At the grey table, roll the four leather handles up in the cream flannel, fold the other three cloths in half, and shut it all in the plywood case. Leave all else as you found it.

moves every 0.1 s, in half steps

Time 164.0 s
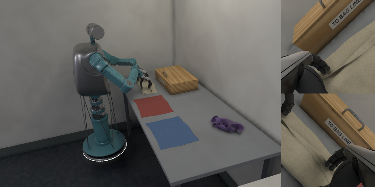C526 R490728747491600497596510528052t515513625i521580625m504580625e453688672 L483732802492600498404492473075t515498624i521409625m504408625e407688843

R512478451500500493500 L511484508504500485500m500501500
R516484442501500496500 L507490508504498485500
R517490440 L505492506504500488500
R516492439500500497500 L504494505504500488500
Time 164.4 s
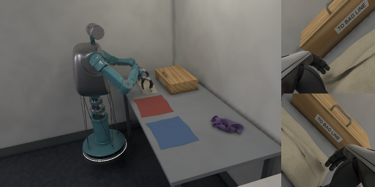C526 R493725735494600498596507528052t515513625i521580625m504580625e451686661 L485729804502600501404502473075t515498624i521409625m504408625e405688845

R514492441501500496500 L504494505504500488500
R516492439 L502494507504500488500
R516494439501500498500e488472443 L504496508504500488500
R517494440502500497500 L504496508504500488500
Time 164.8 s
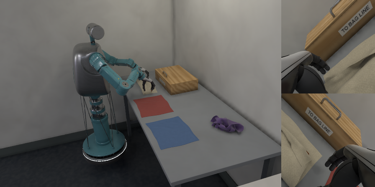C526 R496723722496600499596504528052t515513625i521580625m504580625e448681649 L486728806511599504405512473075t515498624i521409625m504409625e403688846

R517494440501500496500 L504494505501500488500
R516494439 L504494505501500488500
R514494441500500497500 L504496508504500488500
R516494439502500497500 L504496508504500488500
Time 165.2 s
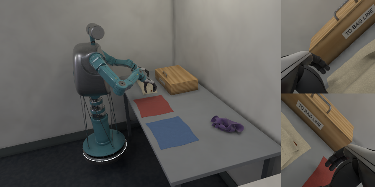C526 R500722709499600499596501528052t515513625i521580625m504580625e444675638 L487727807520598506406520473075t515498624i521409625m504409625e400689847

R516494445 L504496505503500490500
R511494458501500498500 L502496504503500492500
R506496475 L500498503502500494500
R503498490498500499500
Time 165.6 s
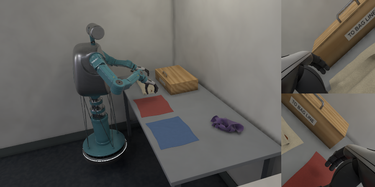C526 R502721701500600500596500528052t515513625i521580625m504580625e441670632 L488726808525597507407526473075t515498624i521409625m504409625e399690847

hold
hold
hold
L508500496
L516502489501500498500
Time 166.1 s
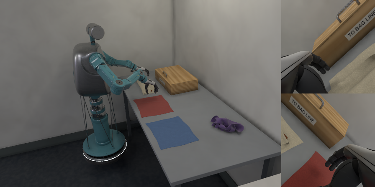C526 R502721701500600499596500528052t515513625i521580625m504580625e441670632 L489726808525597507407526473075t515498624i521409625m504409625e399690847

L522502481
L526502479500500497500
L528502479501500496500e526500479
L528502479
